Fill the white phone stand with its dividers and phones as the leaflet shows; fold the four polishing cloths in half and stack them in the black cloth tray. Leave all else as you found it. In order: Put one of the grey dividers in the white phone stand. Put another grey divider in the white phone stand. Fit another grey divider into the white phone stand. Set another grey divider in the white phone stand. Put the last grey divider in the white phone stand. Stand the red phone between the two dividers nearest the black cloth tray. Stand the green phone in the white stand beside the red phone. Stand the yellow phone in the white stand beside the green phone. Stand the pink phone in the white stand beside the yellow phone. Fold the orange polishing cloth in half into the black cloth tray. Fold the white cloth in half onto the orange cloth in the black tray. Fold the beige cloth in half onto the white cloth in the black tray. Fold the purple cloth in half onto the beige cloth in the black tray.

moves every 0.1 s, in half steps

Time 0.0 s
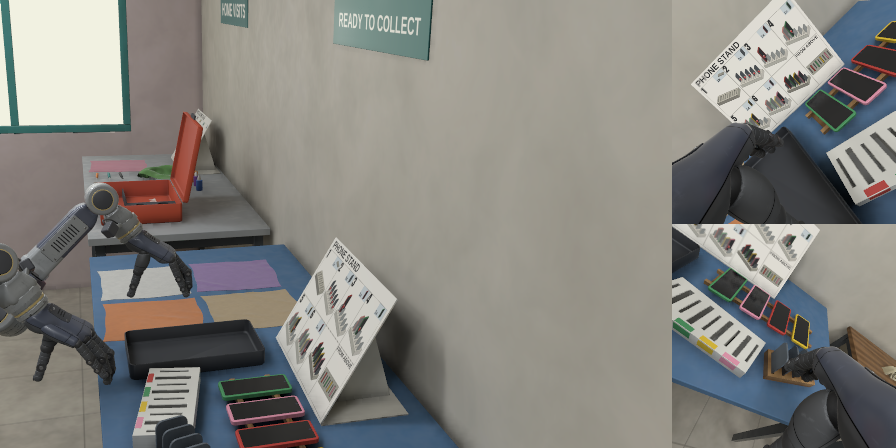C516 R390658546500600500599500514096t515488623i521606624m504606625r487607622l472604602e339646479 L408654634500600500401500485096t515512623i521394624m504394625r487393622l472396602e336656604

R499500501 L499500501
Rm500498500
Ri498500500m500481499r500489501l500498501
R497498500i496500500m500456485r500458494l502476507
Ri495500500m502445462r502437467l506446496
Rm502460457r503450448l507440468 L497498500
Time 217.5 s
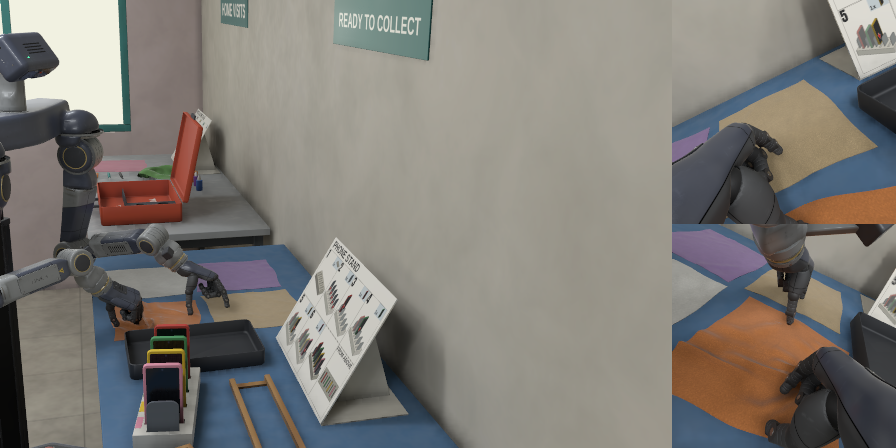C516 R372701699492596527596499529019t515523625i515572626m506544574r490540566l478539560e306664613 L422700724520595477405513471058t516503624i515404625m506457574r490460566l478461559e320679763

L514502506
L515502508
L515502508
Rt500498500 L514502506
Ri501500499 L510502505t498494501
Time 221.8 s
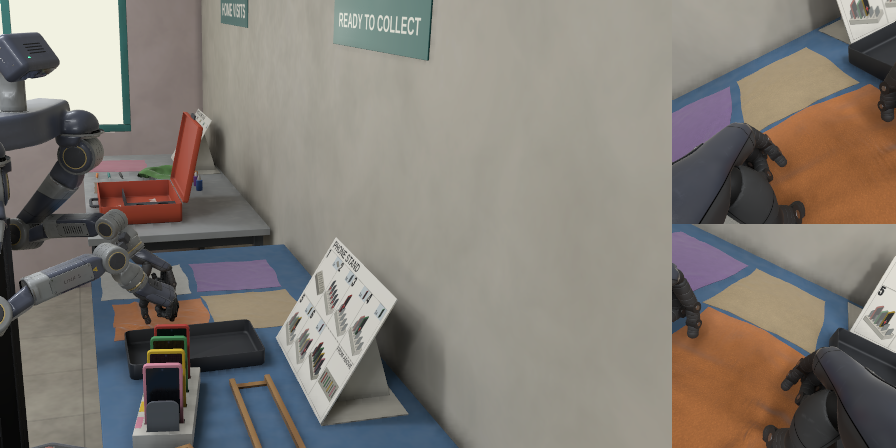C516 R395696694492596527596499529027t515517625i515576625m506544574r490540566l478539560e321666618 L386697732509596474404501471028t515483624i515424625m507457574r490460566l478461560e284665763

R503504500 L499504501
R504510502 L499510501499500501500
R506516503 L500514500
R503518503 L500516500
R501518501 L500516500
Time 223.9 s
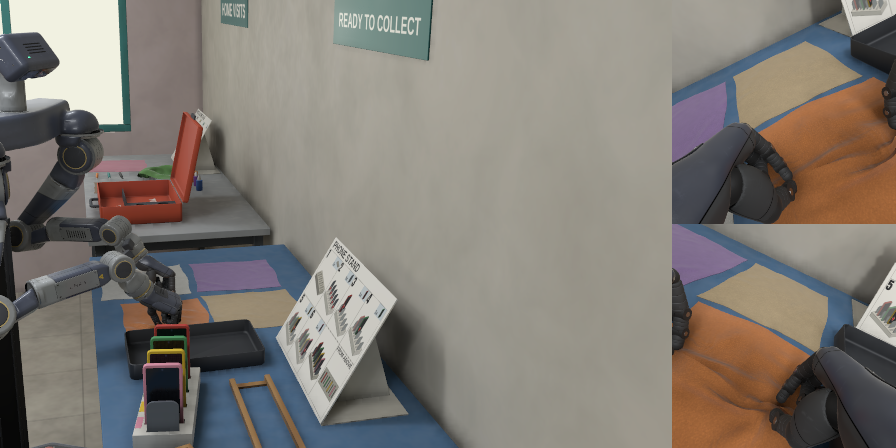C516 R398702695492596527596499529001t516535623i516558624m507544569r490540561l479539555e322667619 L388702732508596473404500471000t516460622i517445623m507457565r490460558l479460552e285666763

Ri500501501m500500498 Lt499502501i499499501r500499499l500499499
Lt499503501i499498501m500499501r499499501l500500501
Rt499499501m500500501l500500501 Lt499504502i499497501m500500503r500499502l500500502
Ri499502501m500500502r500500501l500499501 Lm500500504r500500503l501501503
Rt500502500i500498500m500500502r500500502l500499502 L500500500m500501504r500500503l501501503
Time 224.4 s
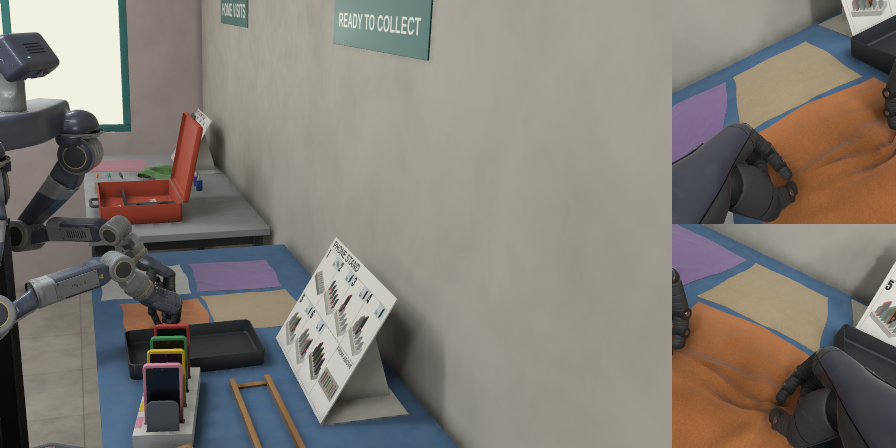C516 R398701695492596527596499529001t516535623i516559625m507544568r490541560l478540555e322667619 L388702732508596473404500471000t516461623i516443624m507456567r490458559l478459554e285666763

Rt501513496i502487495r500500501l501500501 L500494500i500498501m499501503r500501503l501501503
Rt502525490i504475489m500500499r500500499l501500499 L499488501t500504501m499500503r500501503
R497502500t503528486i505474486m500500497r499500497l500501498 L499486501m500500503l500500502
Rt503527486 L500488500t500508500i499495500r500500502l500500502
Rt503528486i505474485m500500497r500501497l500501498 L500492500t500515500i499486500m500500502r500500502
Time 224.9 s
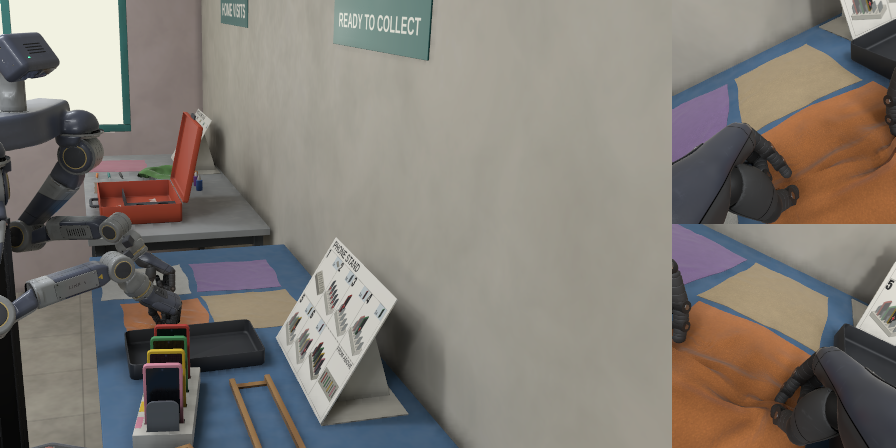C516 R398702695492596527596499529000t516540622i517554623m507544567r490541559l478541554e322667619 L388699732508596473404500471003t515466624i516440625m507457571r490460563l479460557e285666763

Rm500500497l500501498 Lt499522500i499479500m500500502r500500502l500500502
Ri505473485r500501498l500501498 Li500483500m500500502r500500502
Ri506473485m500501498r500501498 Lt500510500m500500502
Rt504529485l500500499 Li500497500l500501501
Ri505473485
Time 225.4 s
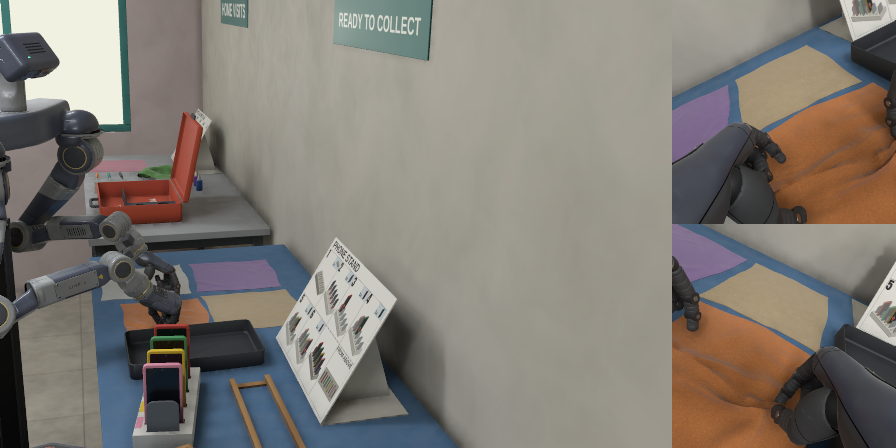C516 R398702695492596527596499529000t515540623i517553623m507545563r490543556l478542551e321667619 L388699732508596473404500471036t515488624i515418625m506457574r490460566l478461560e285666763

hold
hold
hold
Rt504530485i505473485
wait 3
Ri506472484
hold
L500502500
Ri506472484 L500506500
L499510501
L497512500
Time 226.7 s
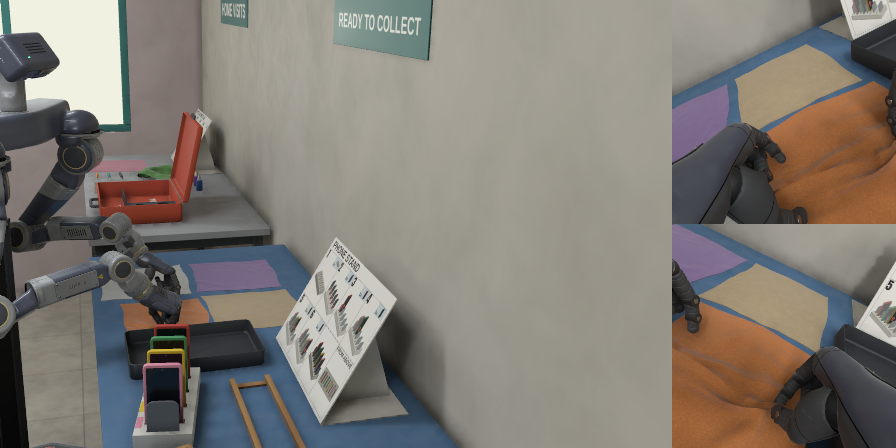C516 R398702695493596527596499529000t515540623i517553624m507545563r490543556l478542551e322667619 L388700733508596473404500471036t515488624i515418625m506457574r490460566l478461560e285666763

Rt504531484 L499512499
hold
L500502500
hold
hold
Lt500494500i500505500
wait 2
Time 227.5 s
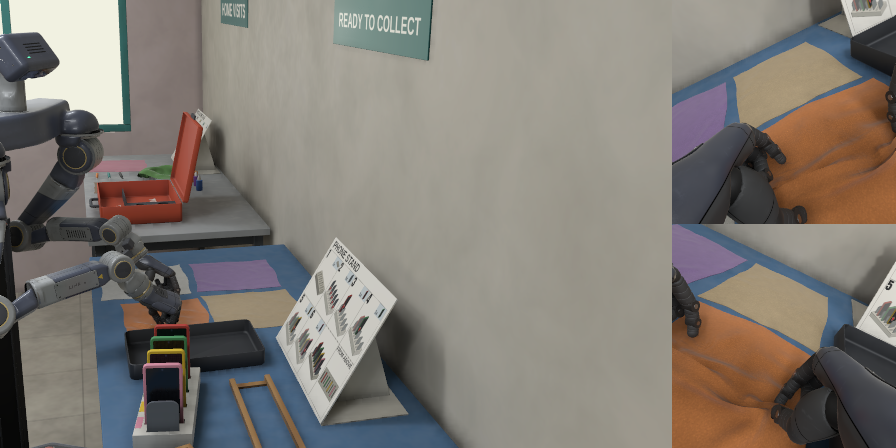C516 R398702695493596527596499529000t515540623i517553624m507545563r490543556l478542551e322667619 L388701732508596473404500471033t515487624i515420625m506457574r490460566l478461560e285666763

Lt500495500i500505500
Li500505500
Lt500496500i500505500
Lt500496500i500505500
Lt500495500i500506500
Li500506500
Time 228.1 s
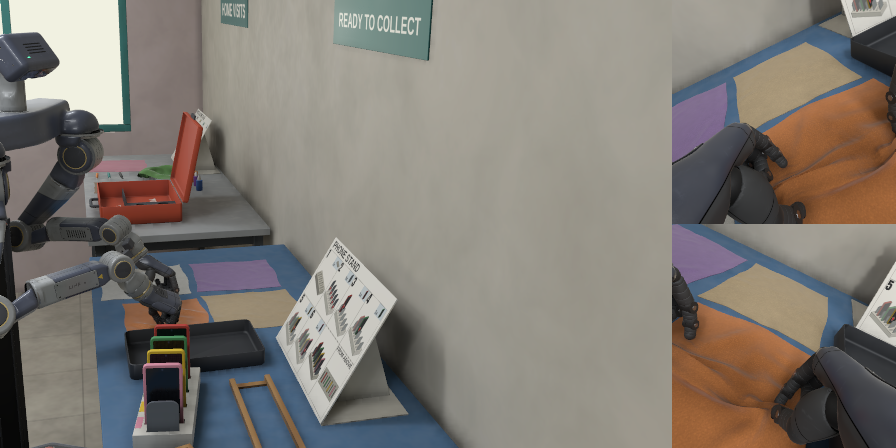C516 R398702695493596527596499529000t515540623i517553624m507545563r490543556l478542551e322667619 L388701732508596473404500471027t515483625i515426626m506457574r490460566l478461560e285666763

L499504501t500501500i500506500
Li500507500
L497504500i500508500
Li500509499
Li501511499
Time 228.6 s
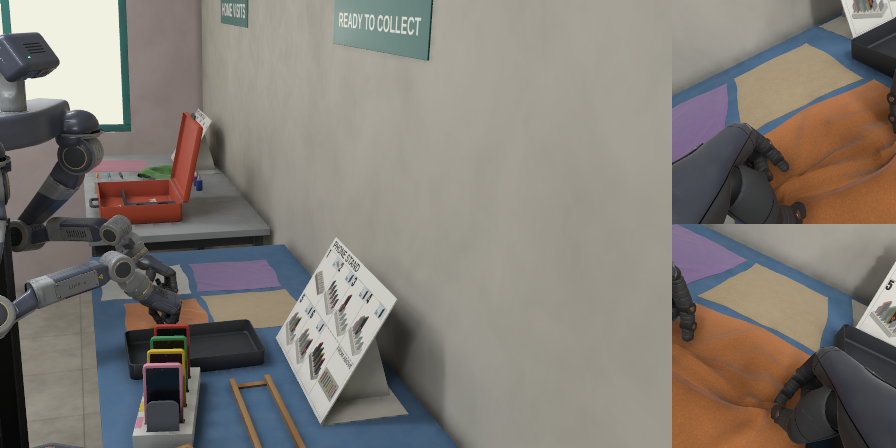C516 R398702695492596527596499529000t515540623i517553624m507545563r490543556l478542551e322667619 L389701733509596473404501471025t515484625i515432626m506457574r490460566l478461560e285666763

Li501510499
Li501509499
Li501509499
Li501508499
Li500507500
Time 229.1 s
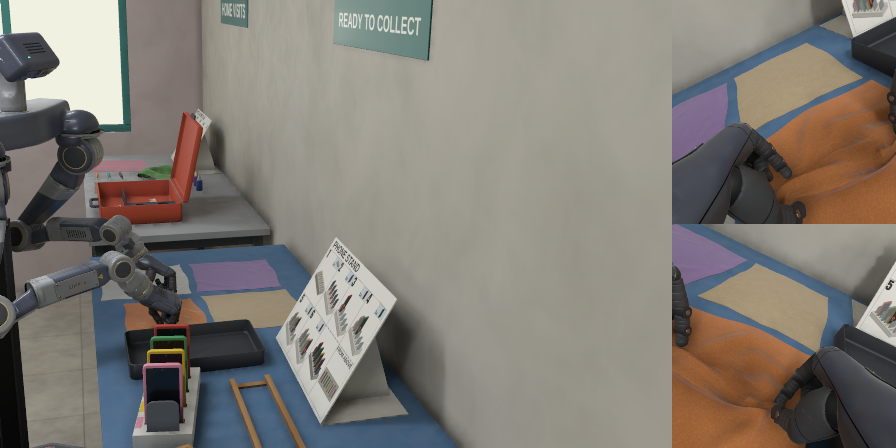C516 R398702695492596527596499529000t515540623i517553624m507545563r490543556l478542551e322667619 L389701733509596473404501471019t516483624i516442626m506457574r490460566l478461560e285666763

Li500507500
Li501508499
Li502510498
Lt500489499i502512496m500500499l501500499
Lt501476495i504521491m500500497r500500497l501500498
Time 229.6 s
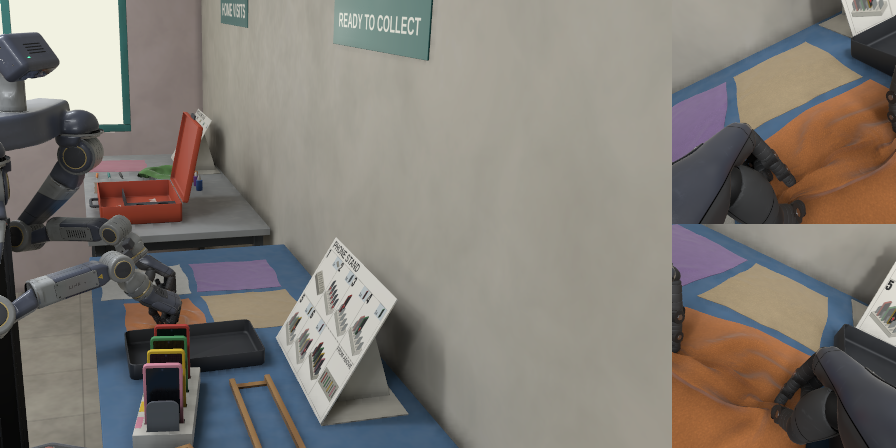C516 R398702695493596527596499529000t515540623i517553624m507545563r490543556l478542551e322667619 L388701732508596473404500471010t516481624i518455623m506457574r490460566l479461560e285666763

Lt503464489i506528483l501500497
Lt503465487i506526482m500500497r500500497
Lm500500497r500500497l501500497
Lt503466487m500500497r500500497
Lt503465486m500500497r500500497l500500498
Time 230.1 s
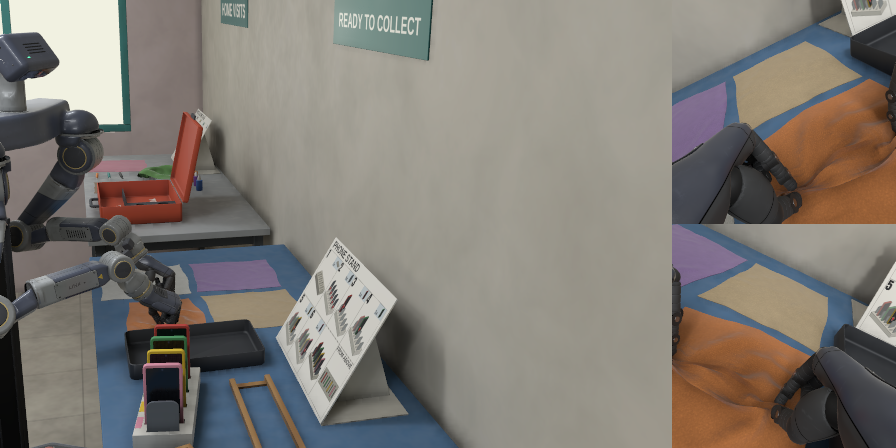C516 R398702695493596527596499529000t515540623i517553624m507545563r490543556l478542551e322667619 L388702732508596473404500471001t516473624i518458622m506456569r491460561l480461555e285666763

Lt503465486m500500497r500500497l500500498
Lt503464486m500500497l500500498
Lm500500497r500499498l500499498
Lm500500497r499499498
L501500501i506528481m500499498l500499499
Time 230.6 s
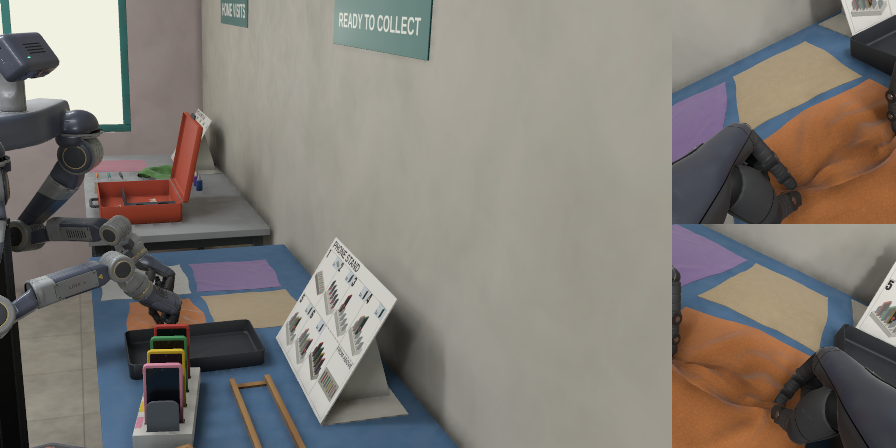C516 R398702695493596527596499529000t515540623i517553624m507545563r490543556l478542551e322667619 L388702732508596473404500471000t516472624i518457623m507456564r490459557l479460552e285666763

R499498499 L501496501r499499499l500499499
R497492500 L500490500m500499499
R499484501t503527487i505475487 L500484500t502472490i504522487m500499499r500499499l500499499
R500480500t502520492i503483492m500500499r499501499l500500499 L499482501t501480495i503514493m500499498r500499498l500499499
R500478500t501514495i502489495 L499480501t501483496i502512494m500500499
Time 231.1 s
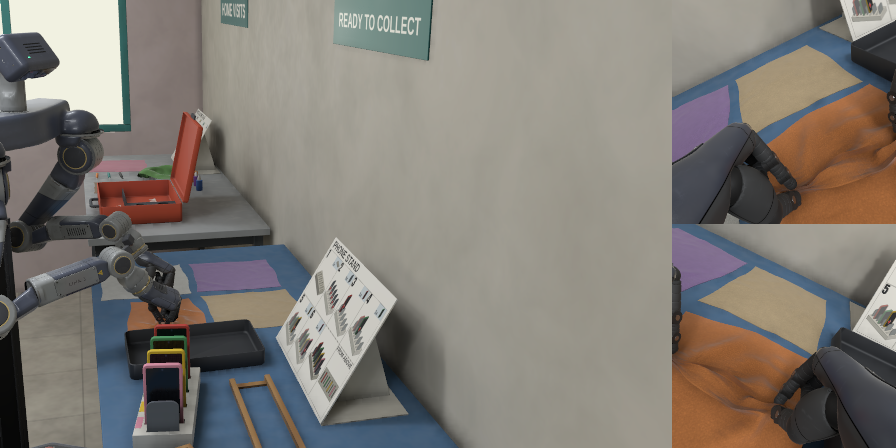C516 R398698695492596527596499529000t515540623i518553624m507545563r490543555l478542551e322666619 L388698733508596473404500471001t515471624i518456623m506455562r490458556l478459551e285666763

R500476500i501488495 L500476500r500498499
R499472501l501500500 L500472500t501483495r500499500
R499468501 L497468500m500500501
R500464500 L497466500
R500466500 L500464500
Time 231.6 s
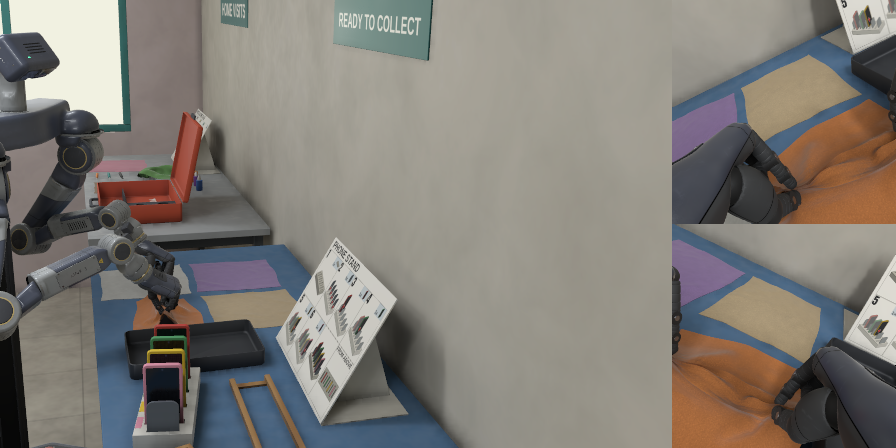C516 R398690695492596527596499529000t514540623i517553624m507545562r489544555l478542550e326665618 L388690733508596473404500471001t515471624i518456623m506455563r490457555l478458551e288668763

R499466501 L500466500
R499468501 L500470500
R499476501 L497476500
R500482500 L497482500
R500490500 L500490500
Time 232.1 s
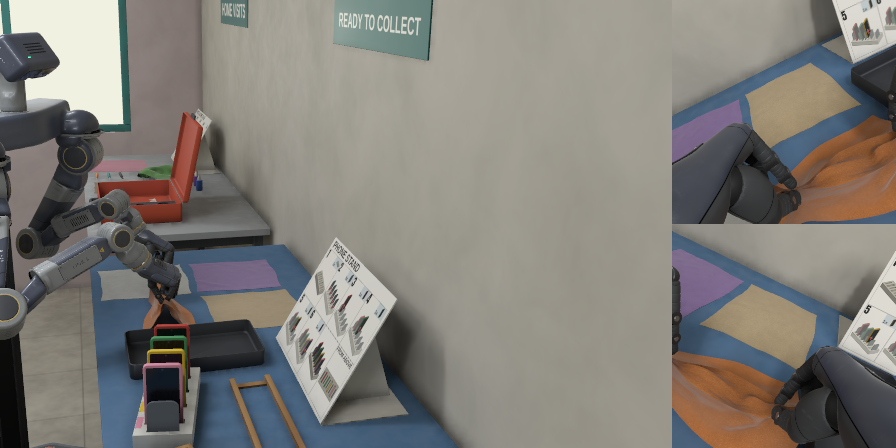C516 R398683695493596527596499529000t514540623i517553624m507545562r489544555l478542550e330663617 L388683732508596473404500471001t515471624i518456623m506455563r490457555l478458551e293671763

L500496500
hold
hold
hold
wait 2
R497492500 L499494501500498500500
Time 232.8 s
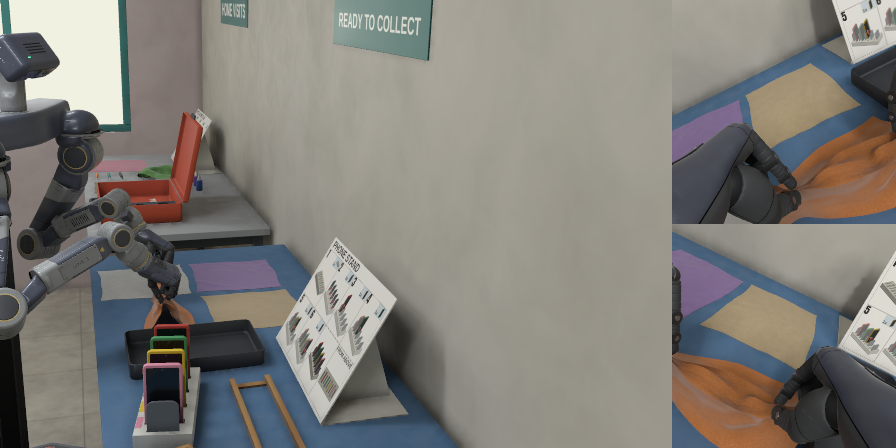C516 R398683695492596527596499529000t514540623i517553624m507545562r489544555l478542550e330663617 L388683732508596473404500471001t515471624i518456623m506455563r490457555l478458551e294671763

R497484500499498501500 L501486501
R497478500499500501500 L503478503500500500500
R500470500500504500500 L504472502500504500500
R497464500500508500500e520486495 L506464500500508500500
R496458498500510500500e523484495 L511458501500510500500
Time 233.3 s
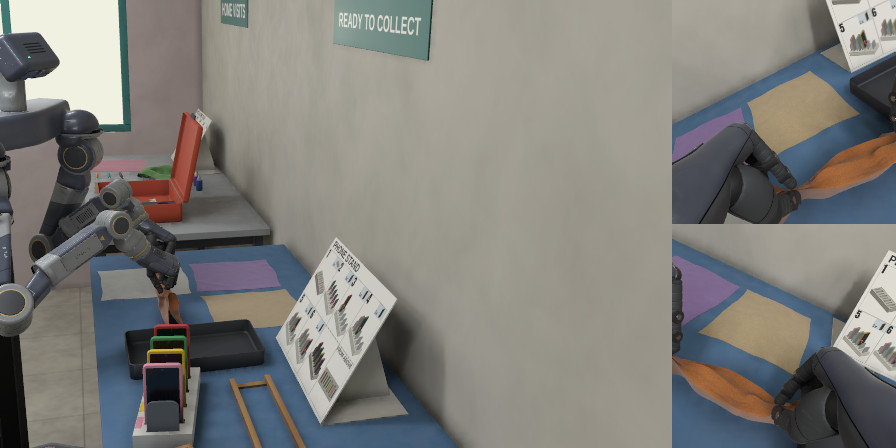C516 R397675695493596526597500526000t514540623i517553624m507545562r489544555l478542550e334660616 L390675733507596473404500474001t515471624i518456623m506455563r490457555l478458551e302675763

R497456497500516500500e525488501 L521456502500516500500
R499456499500522500500e529488506 L528456501500522500500
R501460499500524500500e529488508 L535462500500526500500
R500468497500526500500e528490510 L537468499500526500500
R502474496500526500500 L537474496500526500500
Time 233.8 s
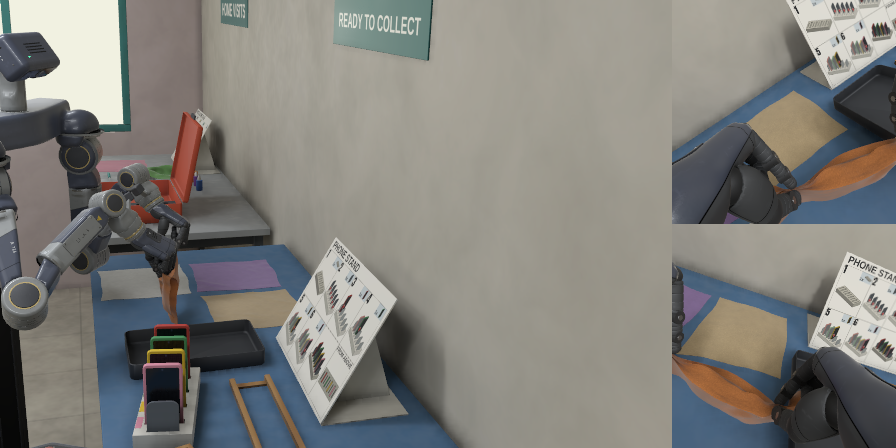C516 R398665694499596528600500504000t514540623i517553624m507545562r489544555l478542550e341657618 L398665732502596473400500495001t515471624i518456623m506455563r490457555l478458551e329680763

R500478494500526500500 L537478493500526500500
R500482494500526500500 L539482492500526500500
R500484494500526500500 L537484488500526500500
R499488493500526500500 L536486483499526499500
R499490490499526499500 L536490483499526499500
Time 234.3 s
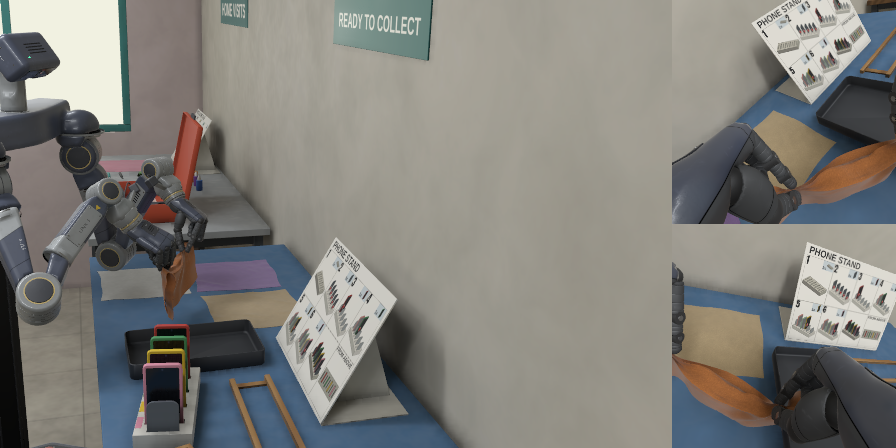C516 R399660692506596528598500479000t514540623i517553624m507545562r489544555l478542550e347655622 L409660729494596473402500520001t516471624i518456623m506455563r490457555l478458551e348677767

R499492490499526499500 L535492479500526500500
R500494492500526500500 L535492476500526500500
R499496490500526500500e519492512 L534494475499526499500
R498496489500526500500e518490514 L532496473499526499500
R498496489500526500500 L530496470500526500500
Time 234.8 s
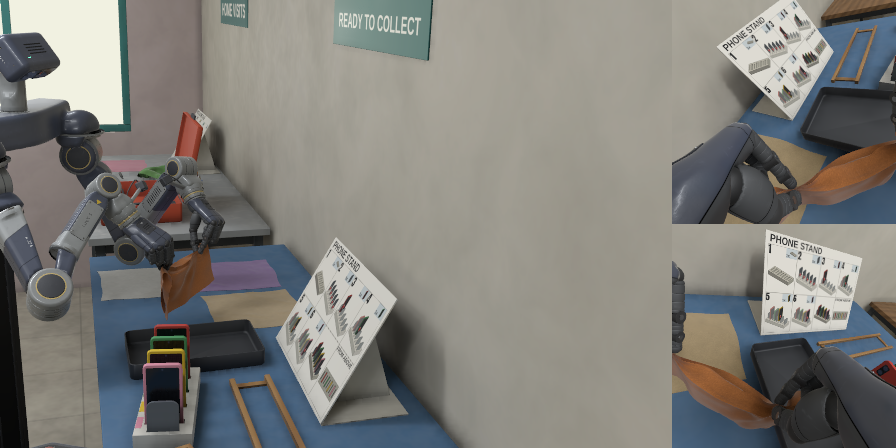C516 R399659689512596525590500456000t514540623i517553624m507545562r489544555l478542550e351654625 L419659722488596475410500544001t516471624i518456623m506455563r490457555l478458551e360672768

R496496487500528500500 L527496467500526500500
R495496488500526500500e521482505 L526498466499526499500
R496498490500526500500e544432471 L524498464499526499500
R495500486499526501500e552400456 L522498461499526499500
R495500480499526501500t503516494i503486494r500500501e544398462 L522498459500526500500
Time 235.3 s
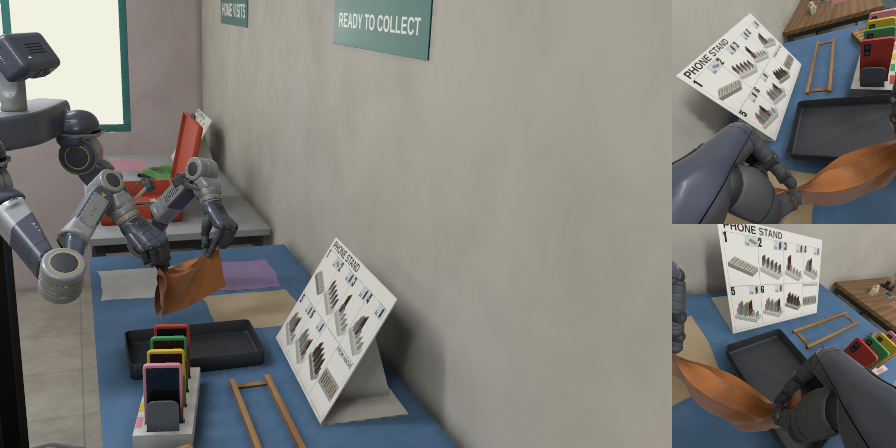C516 R399659685518596521576500435000t514540623i517553624m507545562r489544555l478542550e360642622 L426659712482596479424500565001t516471624i518456623m506455563r490457555l478458551e370667767

R494498481501526501500t503519492i503483492m500500501e534408475 L519498456500526500500
R494498481501528501500t504522490i504479490e529418487 L518498454499526499500
R495500480500528500500t501515494i500486494r500500499e523428493 L518498451499526499500
R497500479500526500500t501513495i499488495e516438496 L518500448499526499500
R498500477500526500500e511446498 L517500447499526499500t501479493i503516491
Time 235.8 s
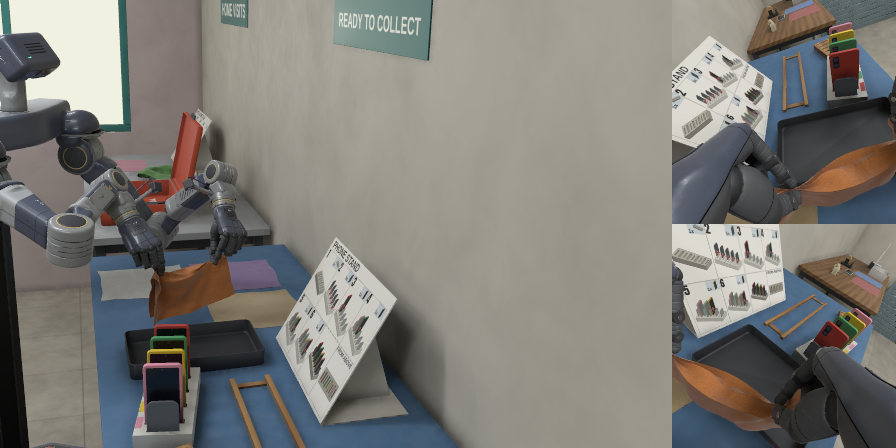C516 R398659679523596516557500418000t514540623i517553624m507545563r490543555l478542550e367621618 L431659699477596484444500583001t516471624i518456623m506455563r490457555l478458551e380660762

R497500476500524500500e506460495 L514500444500524500500t501481494i503515492
R497502473500522500500e500470492 L511500444500522500500t501478492i503518490
R498502472500522500500e499472493 L511500447499520499500t502475491i505521488
R500500473500518500500e496480493 L509502451499518499500t502471489i505524486
R501500477499516501500e496488490 L508502455499516499500t502473490i505523487
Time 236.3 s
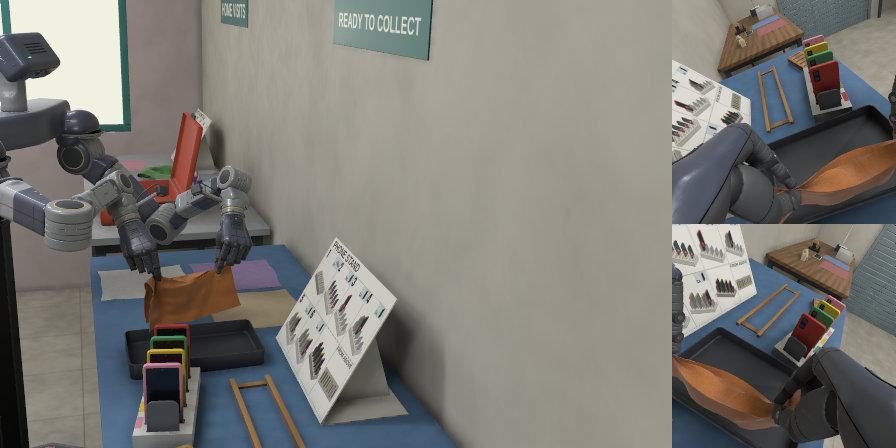C516 R398659672526596511539500408000t514540623i517553624m507545563r490543555l478542550e367612616 L435659684474596489461500592001t516471624i518456623m506455563r490457555l478458551e387651755

R499502482499514501500e498490491 L506500462500512500500t501481494i503515492m500500499
R499502484500510500500e496490493 L504500469500510500500t500483495i502512494
R499500490500508500500e498488491 L501500477499508499500
R499498493500506500500e500484500 L501498486499506499500
Re500486497 L499500493m500500501
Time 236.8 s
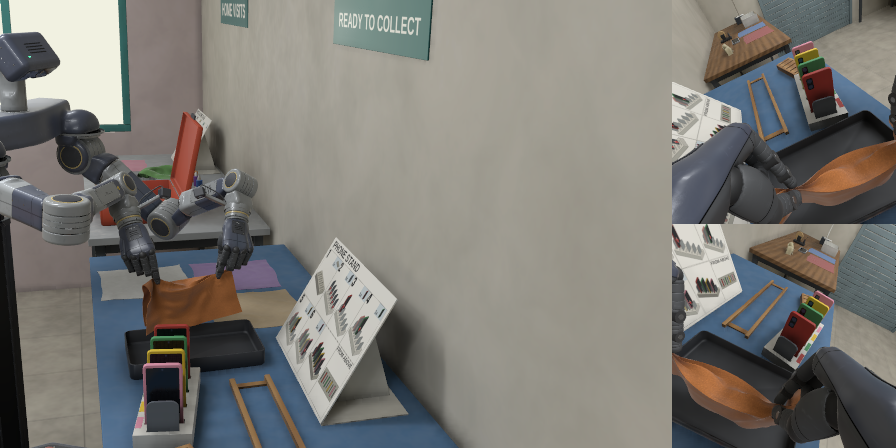C516 R399659668526596509531500405000t514540623i517553624m507545563r490543555l478542550e367609615 L436659678474596491469500595001t516471624i519456623m506455562r490457555l478458551e390646750

L499500499
hold
hold
hold
hold
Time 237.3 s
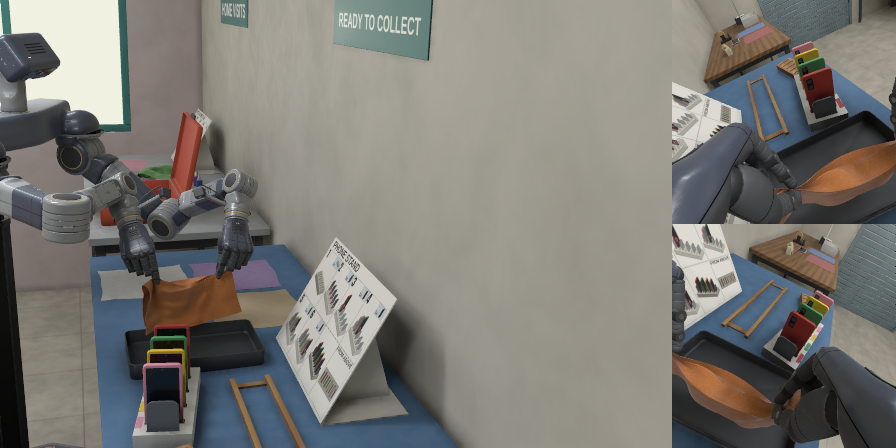C516 R399659668526596509531500405000t514540623i517553624m507545563r490543555l478542550e367608615 L436659678474596491469500595001t516471624i519456623m506455563r490457555l478458551e390646749

L497498503
hold
hold
R497500500
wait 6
R497506503 L497506503
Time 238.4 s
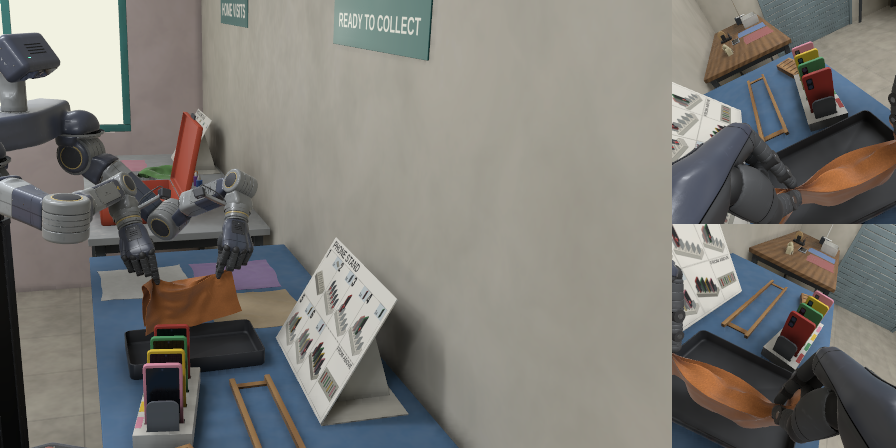C516 R399660668526596509531500405000t514540623i517553624m507545563r490543555l478542550e367608615 L436659678474596491469500595001t516471624i519456623m506455563r490457555l478458551e390646750

R495512507e505494509 L497512506
R495518510e508486512 L497518508
R495522510e507492507 L495522510
R497526508e505506509 L495526510
R495526507e504514507 L495526507
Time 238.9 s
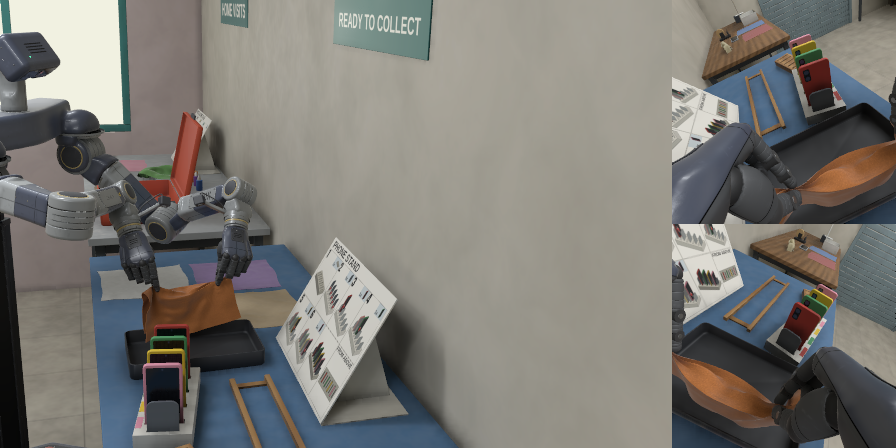C516 R398666670526596509531500405000t514540623i517553624m507545563r490543555l478542550e368607617 L436665680474596491469500595001t516471624i519456623m506455563r490457555l478458551e388649751

R496526504e503514506 L497526506
R497528503e501512501 L497528503
R500526497 L499526499
R502524493 L500526494
R501524489 L502524487
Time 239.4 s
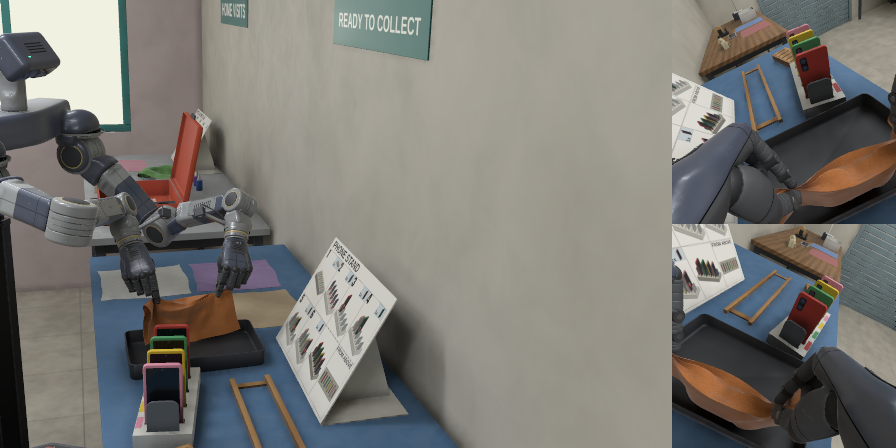C516 R398673669526596509531500405000t514540623i517553624m507545563r490543555l478542550e368611617 L436673679474596491469500595001t516471624i519456623m506455563r490457555l478458551e386652752

R502522485 L504522483
R502520482 L504520483
R502518482 L504518483
R502518482 L505518482
R505520482 L505518482
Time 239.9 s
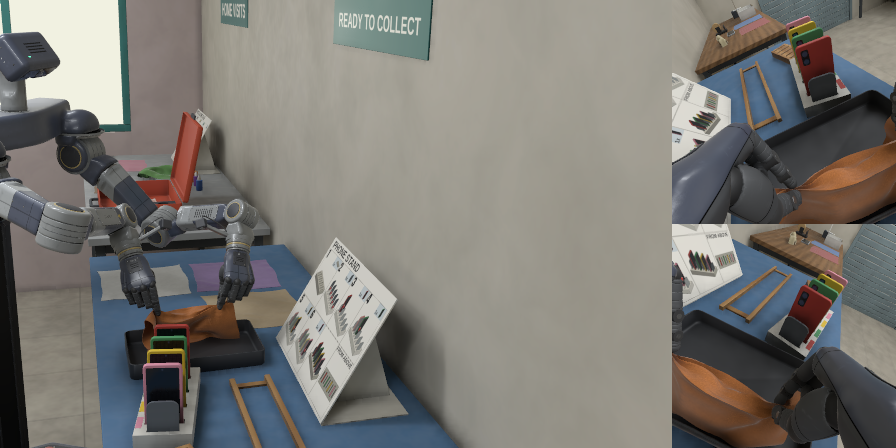C516 R399679664526596509531500405000t514540623i517553624m507545563r490543555l478542550e365613614 L437679674473596491469500595001t516471624i519456623m506455563r490457555l478458551e386651749

R504520480 L505516482
R504518480 L505516482
R504516480 L504518480
R504518480 L504518480
R505518482 L505518482
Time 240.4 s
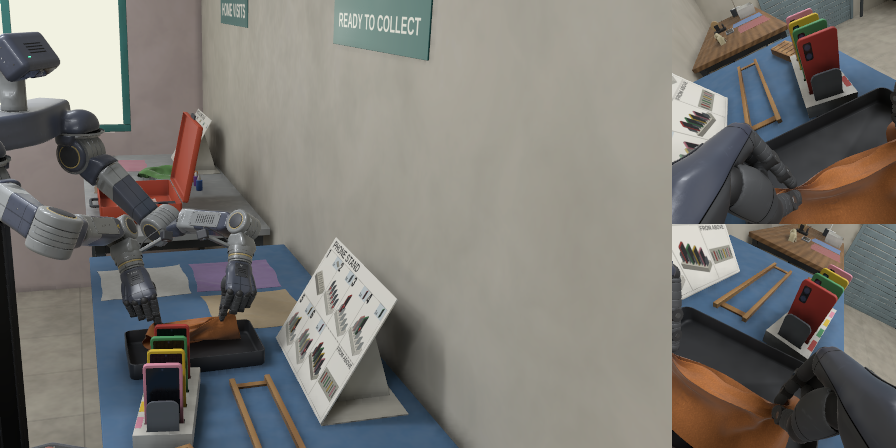C516 R401684659526596509531500405000t514540623i517553624m507545563r490543555l478542550e362614610 L439683669474596491469500595001t516471624i519456623m506455563r490457555l478458551e387649745

R505518482 L505518482
R505518482 L505518482
R504518480 L504518480
R504518480 L505516482
R504518480 L505516482
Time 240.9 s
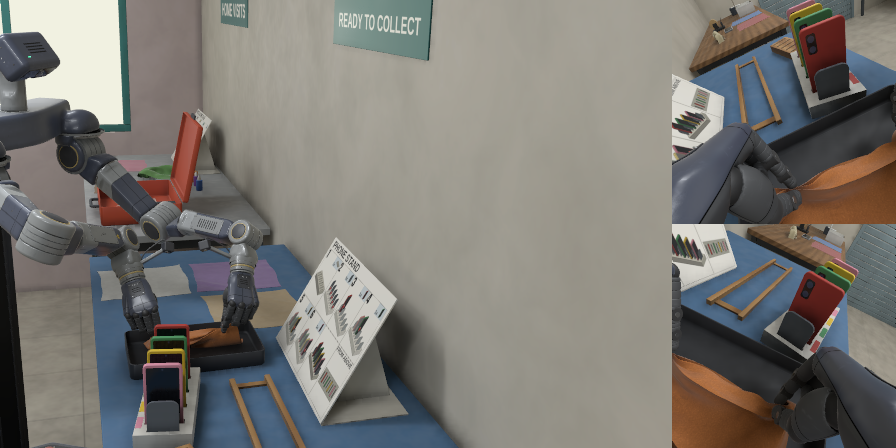C516 R403690653526596509531500405000t514540623i517553624m507545563r490543555l478542550e359616607 L441689663474596491469500595001t516471624i519456623m506455563r490457555l478458551e388646740

R505516482 L505518482
R504516483 L505516482
R502514487 L501512486
R502510490 L500508492
L500504497
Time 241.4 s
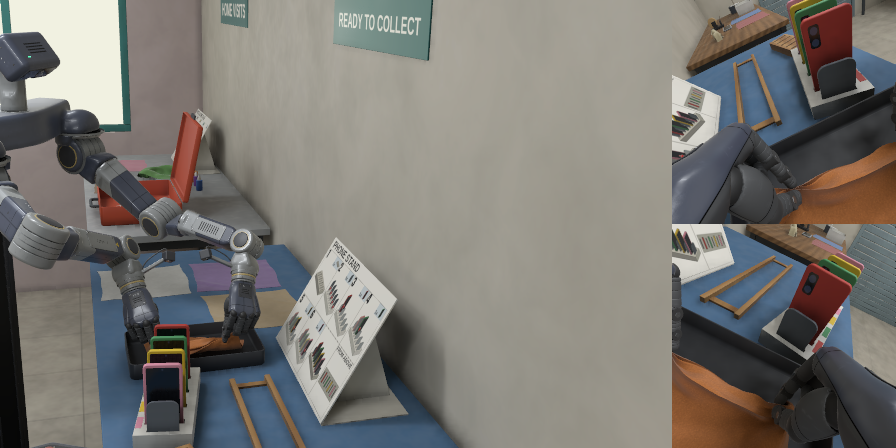C516 R404693649526596509531500405000t514540623i517553624m507545563r490543555l478542550e356617605 L442693659474596491469500595001t516471624i519456623m506455563r490457555l478458551e388642735

hold
L499498501
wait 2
R497494506 L497496506
R495488510 L497490511
R495482515 L494486517
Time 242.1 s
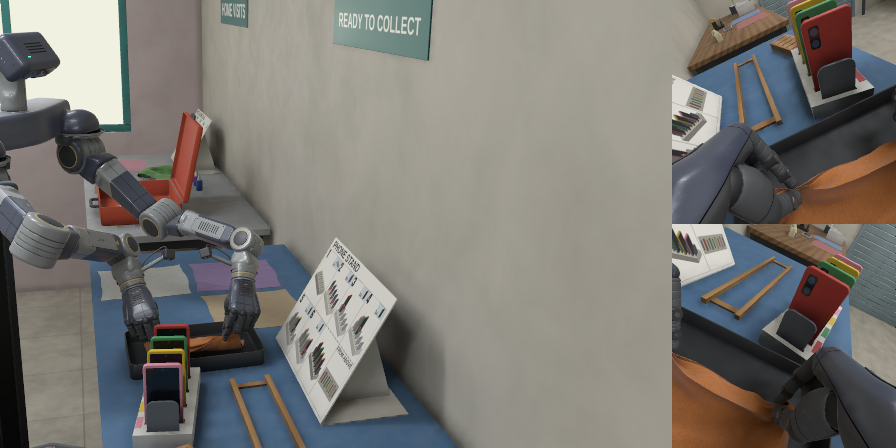C516 R404692651526596509531500405000t514540623i517553624m507545563r490543555l478542550e357617605 L442692661474596491469500595001t516471624i519456623m506455563r490457555l478458551e388642736

R493476520 L491484519
R492470524e514486509 L492480524
R492468527 L492478527
R493466528 L490476528
R493466528 L489474529
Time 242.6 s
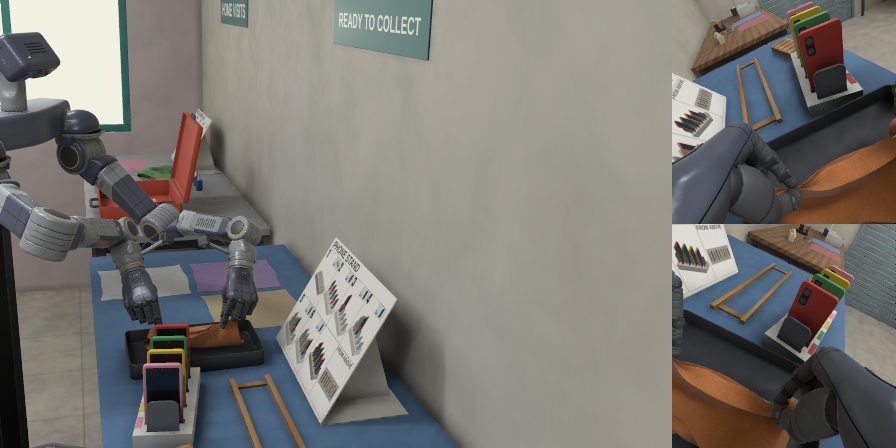C516 R402683657526596509531500405000t514540623i517553624m507545563r490543555l478542550e360614608 L440686667474596491469501595001t516471624i519456623m506455563r490457555l478458551e387648742

R492466529 L490474528
R492466529 L490474528
R490464528e516486518 L490474528e503506524
R492464527e518484519 L490474528
R493464528e516488518 L490472528
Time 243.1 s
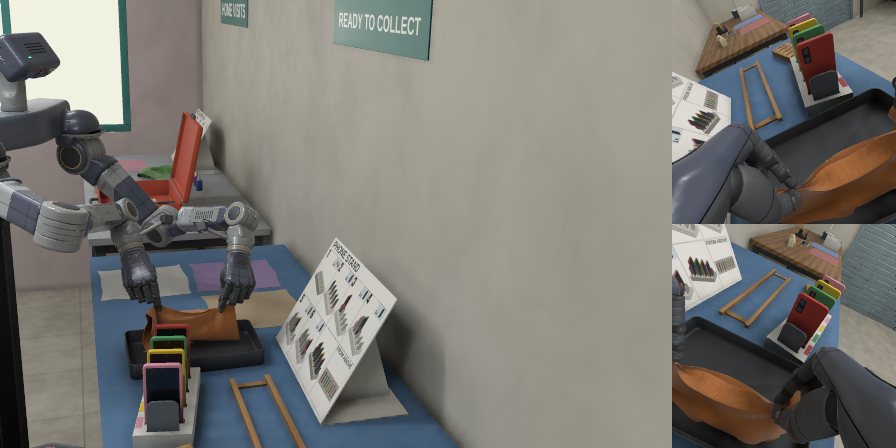C516 R400674665526596509531500405000t514540623i517553624m507545563r490543555l478542550e365612612 L438679675474596491469501595001t516471624i519456623m506455563r490457555l478458551e386651749

R493466528e516492521 L490472525
R492466527e516490521 L490472525
R492466524e516476521 L490474525
R493470522e517456522 L492476521
R493474520e513452520 L493480520
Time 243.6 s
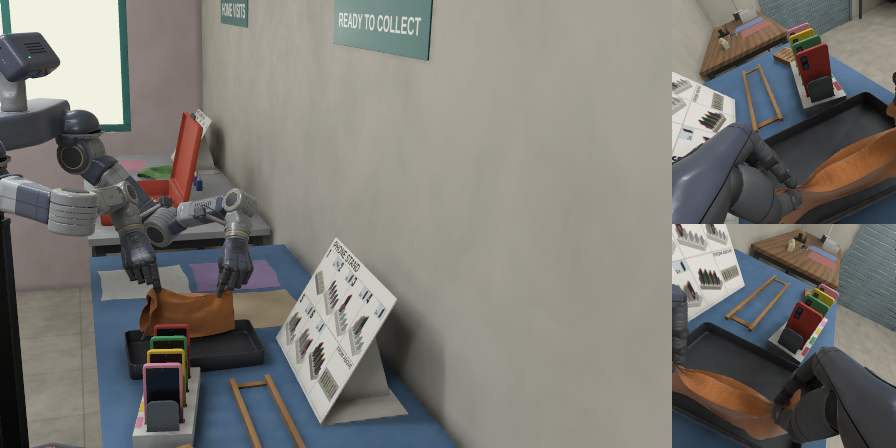C516 R399665671526596508531500405000t514540623i517553624m507545563r490543555l478542550e369606618 L436672681474596491469501595001t516471624i519456623m506455563r490457555l478458551e386652753

R495480515e509466516 L495484515
R495488510e505474509 L495488510
R497494506e503484506
hold
hold
